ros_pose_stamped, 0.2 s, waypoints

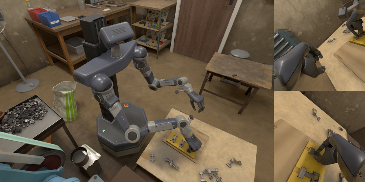R 653 -66 485, 0 1 -100, 99 -14 0, 0, tips 15 35 125, 16 57 126, 7 44 65, -9 41 58, -21 38 54. L 592 186 582, 39 -16 -91, -84 35 -42, 27, tips 15 -26 124, 23 -67 125, 6 -68 125, -10 -41 66, -21 -39 60. Base. Camera 601 -646 1424, -40 62 -67, 85 53 -2
right_pose: {position: {x: 0.6530, y: -0.0660, z: 0.4852}, orientation: {x: -0.755, y: -0.655, z: -0.004, w: 0.001}}
right_gripper: {position: 0.0002}
right_thumb: {thumb_x: 0.0148, thumb_y: 0.0350, thumb_z: 0.1249}
right_index: {index_x: 0.0160, index_y: 0.0566, index_z: 0.1260}
right_middle: {middle_x: 0.0066, middle_y: 0.0436, middle_z: 0.0650}
right_ring: {ring_x: -0.0092, ring_y: 0.0406, ring_z: 0.0583}
right_little: {little_x: -0.0206, little_y: 0.0381, little_z: 0.0543}
left_pose: {position: {x: 0.5924, y: 0.1855, z: 0.5819}, orientation: {x: -0.543, y: 0.812, z: -0.179, w: 0.120}}
left_gripper: {position: 0.0267}
left_thumb: {thumb_x: 0.0152, thumb_y: -0.0259, thumb_z: 0.1241}
left_index: {index_x: 0.0234, index_y: -0.0675, index_z: 0.1250}
left_middle: {middle_x: 0.0062, middle_y: -0.0678, middle_z: 0.1248}
left_ring: {ring_x: -0.0099, ring_y: -0.0405, ring_z: 0.0661}
left_little: {little_x: -0.0213, little_y: -0.0393, little_z: 0.0597}
base: {forward: 0.0000, left: 0.0000, turn_left: 0.000}

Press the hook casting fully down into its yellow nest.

right_pose: {position: {x: 0.6531, y: -0.0661, z: 0.4843}, orientation: {x: -0.755, y: -0.655, z: -0.003, w: 0.002}}
right_gripper: {position: 0.0044}
right_thumb: {thumb_x: 0.0148, thumb_y: 0.0320, thumb_z: 0.1249}
right_index: {index_x: 0.0150, index_y: 0.0606, index_z: 0.1260}
right_middle: {middle_x: 0.0066, middle_y: 0.0436, middle_z: 0.0649}
right_ring: {ring_x: -0.0095, ring_y: 0.0399, ring_z: 0.0587}
right_little: {little_x: -0.0195, little_y: 0.0381, little_z: 0.0540}
left_pose: {position: {x: 0.5926, y: 0.1855, z: 0.5818}, orientation: {x: -0.543, y: 0.812, z: -0.179, w: 0.120}}
left_gripper: {position: 0.0272}
left_thumb: {thumb_x: 0.0154, thumb_y: -0.0257, thumb_z: 0.1242}
left_index: {index_x: 0.0241, index_y: -0.0673, index_z: 0.1247}
left_middle: {middle_x: 0.0062, middle_y: -0.0677, middle_z: 0.1248}
left_little: {little_x: -0.0206, little_y: -0.0394, little_z: 0.0597}
